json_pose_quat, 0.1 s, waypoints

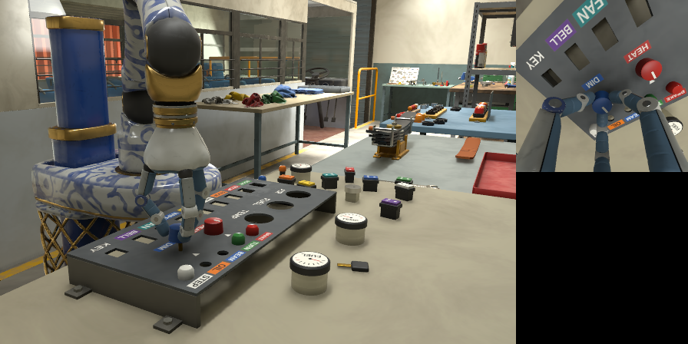R 452 -366 84, 0 1 -100, 91 42 0, 25, tips 0 -20 146, 18 10 146, -18 11 146. Base. Camera 847 -855 322, -46 85 -24, 88 48 1
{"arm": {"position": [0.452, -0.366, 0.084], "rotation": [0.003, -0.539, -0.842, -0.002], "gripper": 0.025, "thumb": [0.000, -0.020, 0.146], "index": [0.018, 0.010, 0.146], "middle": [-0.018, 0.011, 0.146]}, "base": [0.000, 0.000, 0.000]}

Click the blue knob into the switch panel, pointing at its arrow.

{"arm": {"position": [0.454, -0.367, 0.081], "rotation": [0.004, -0.539, -0.842, -0.006], "gripper": 0.011, "thumb": [0.000, -0.015, 0.144], "index": [0.011, 0.005, 0.142], "middle": [-0.012, 0.007, 0.143]}}
